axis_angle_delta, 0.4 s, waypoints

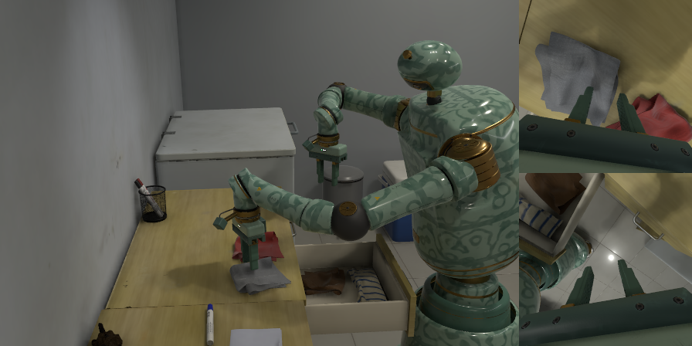R 389 -206 873, 0 0 -100, 76 -65 0, 40. L 640 139 781, -3 3 -100, 39 -92 -4, 40. Base. Camera 632 1461 1482, -2 -94 -33, -100 3 -3

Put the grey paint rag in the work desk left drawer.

right position: 0.0 0.0 0.0
left position: 0.0 0.0 -1.5; rotation: -0.01 -0.98 0.21 0.2
base: 0.0 0.0 0.0
